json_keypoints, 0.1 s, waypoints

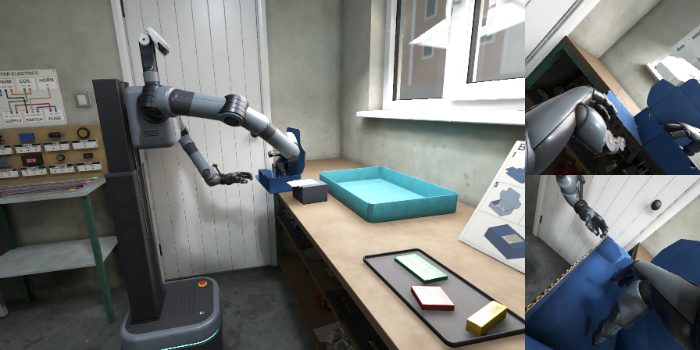R 599 -7 842, 7 3 -100, -4 100 3, 94, tips 17 -9 123, 29 102 125, 6 102 125, -13 40 67. L 447 228 803, 60 -80 -3, -80 -60 1, 42, tips 17 -18 123, 26 -76 124, 6 -76 124, -13 -40 66. Base. Camera 275 -1329 1192, 16 96 -23, 98 -18 -6
{"right": {"points": [589.8, -10.5, 961.4, 600.7, -63.5, 840.1, 596.5, 50.2, 843.5], "thumb": [16.7, -8.6, 123.2], "index": [28.6, 101.7, 124.9], "middle": [5.6, 101.8, 124.5], "ring": [-13.1, 40.3, 67.1]}, "left": {"points": [375.3, 324.4, 807.7, 422.5, 209.9, 803.9, 471.9, 246.8, 803.1], "thumb": [16.6, -17.5, 123.1], "index": [26.2, -76.0, 124.3], "middle": [5.6, -75.5, 124.3], "ring": [-13.1, -40.1, 66.4]}, "base": [0.0, 0.0, 0.000]}

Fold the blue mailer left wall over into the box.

{"right": {"points": [591.2, -14.3, 933.0, 602.6, -62.3, 809.9, 594.1, 49.7, 816.9], "thumb": [16.9, -7.7, 123.6], "index": [29.0, 101.1, 125.1], "middle": [5.6, 102.0, 124.5], "ring": [-13.0, 40.4, 67.2]}, "left": {"points": [375.3, 323.4, 807.9, 422.5, 208.9, 804.1, 471.8, 245.8, 803.4], "thumb": [16.7, -17.3, 123.1], "index": [26.1, -76.1, 124.3], "middle": [5.6, -74.8, 124.2], "ring": [-13.3, -40.0, 65.2]}}
